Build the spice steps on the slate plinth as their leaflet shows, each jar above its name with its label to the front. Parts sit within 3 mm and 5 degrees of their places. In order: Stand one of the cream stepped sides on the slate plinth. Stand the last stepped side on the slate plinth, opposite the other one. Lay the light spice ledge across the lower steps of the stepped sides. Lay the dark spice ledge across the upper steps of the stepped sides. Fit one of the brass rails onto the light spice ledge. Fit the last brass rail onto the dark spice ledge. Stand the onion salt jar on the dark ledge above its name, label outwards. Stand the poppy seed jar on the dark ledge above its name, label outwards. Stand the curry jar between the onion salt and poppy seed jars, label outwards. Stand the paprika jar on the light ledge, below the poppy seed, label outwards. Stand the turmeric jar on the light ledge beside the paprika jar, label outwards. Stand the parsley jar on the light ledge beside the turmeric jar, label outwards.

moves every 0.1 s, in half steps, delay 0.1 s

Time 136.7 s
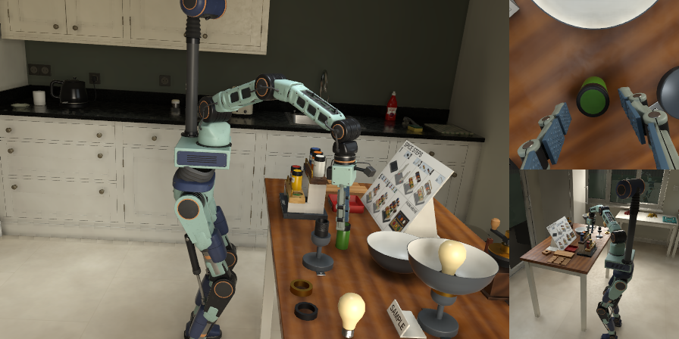C517 R577638571508600497465500406063e518545640

R500516500
hold
R500500500
hold
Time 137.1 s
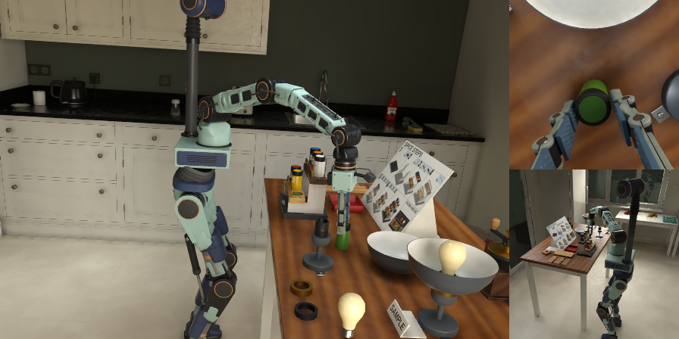C517 R577641571507600497464500407039e519548639

hold
R500496500
R500484500
R499466502498498499500
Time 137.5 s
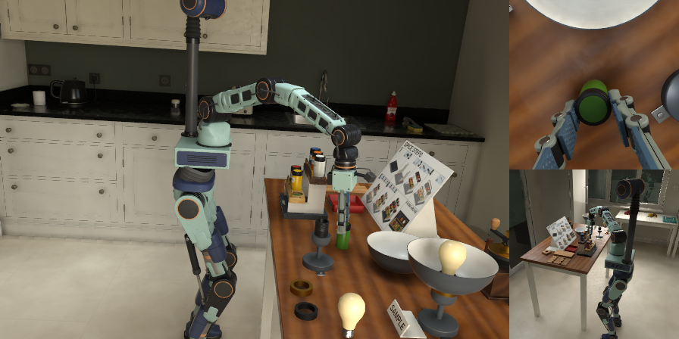C517 R577641571507600497464500407038e519548639

R494442513498494499500
R487426528500488500500
R476412546502478501500
R467408564502470501500
